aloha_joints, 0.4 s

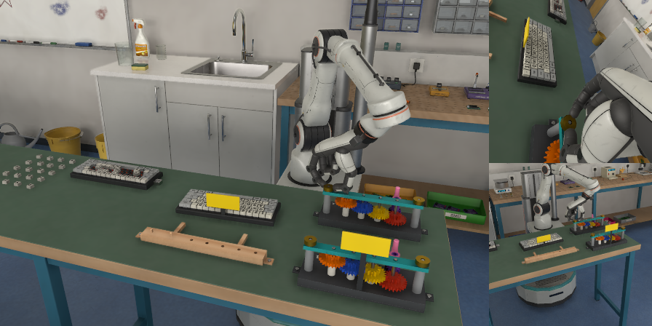R joints -29 12 95 -67 130 100, 472 126 943, 1 0 -100, -44 -90 0, 10, tips 19 44 155, 25 85 156, 9 64 89, -14 61 80, -31 59 72. Torso joints 361. Base. Camera 1560 249 1513, -86 -30 -41, -32 95 0
[-0.514, 0.210, 1.662, -1.177, 2.264, 1.738, 0.07, 0.019, 0.044, 0.155, 0.025, 0.085, 0.156, 0.009, 0.064, 0.089, -0.014, 0.061, 0.080, -0.031, 0.059, 0.072, 0.361, 0.000, 0.000, 0.000]

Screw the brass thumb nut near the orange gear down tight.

[-0.444, 0.292, 1.554, -1.159, 2.451, 1.849, 0.00, 0.027, 0.062, 0.147, 0.028, 0.069, 0.148, 0.009, 0.064, 0.089, -0.015, 0.061, 0.080, -0.030, 0.059, 0.072, 0.361, 0.000, 0.000, 0.000]
